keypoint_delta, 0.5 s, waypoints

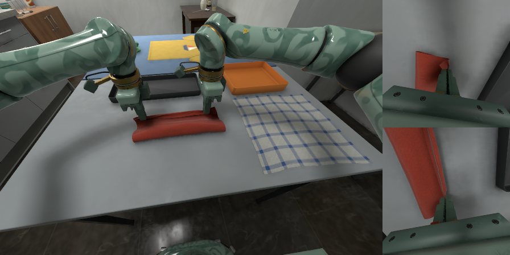R 53 309 333, 0 100 -2, -14 2 99, 2. L -164 308 301, 0 100 -1, -14 1 99, 2. Base. Camera 348, 0 78 63, 100 0 0

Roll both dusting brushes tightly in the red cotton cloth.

R498521514500500491496500515 L498521514498499515502500491 B500500500
